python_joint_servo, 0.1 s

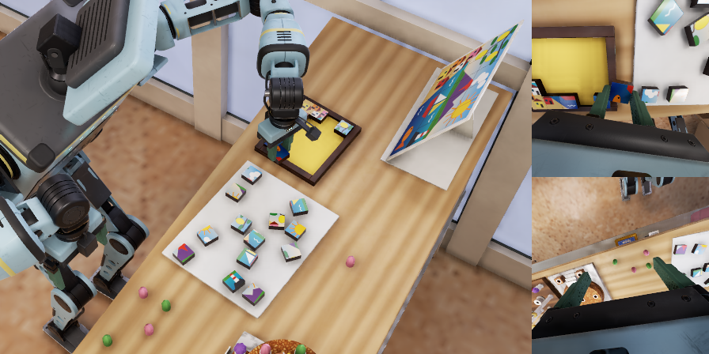R joints 152 58 -92 127 -60 100 -109, 357 -244 224, 0 0 -100, 0 100 0, 110. L joints 135 61 -106 115 -83 86 36, 459 307 72, -1 0 -100, -27 -96 0, 35. Torso joints 382. Base. Camera 1023 -700 1579, -29 50 -81, 82 57 5
right.servo_j([2.654, 1.018, -1.601, 2.219, -1.042, 1.749, -1.896])
right.gripper.move(0.110)
left.servo_j([2.364, 1.069, -1.844, 1.999, -1.446, 1.503, 0.635])
left.gripper.move(0.035)
torso.move(0.382)
base.move(0.000, 0.000, 0.000)

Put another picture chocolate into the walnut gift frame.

right.servo_j([2.653, 1.018, -1.602, 2.221, -1.043, 1.748, -1.896])
left.servo_j([2.401, 1.137, -1.884, 2.025, -1.446, 1.501, 0.999])
left.gripper.move(0.031)
